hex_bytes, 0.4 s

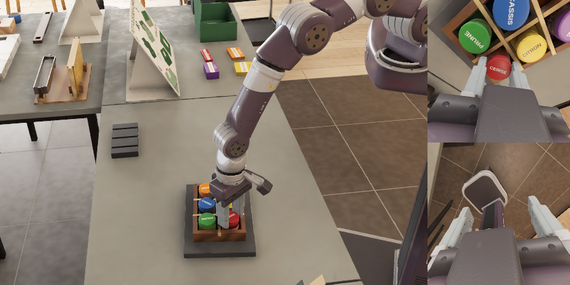R 421 625 1620, 1 100 0, 65 0 76, 94. L 31 838 873, 0 100 0, 69 0 72, 40. Base. Camera 1707, -1 58 82, 100 1 0

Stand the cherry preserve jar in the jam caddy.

7FE8018008008008000007FE801847800800800AE9800800800
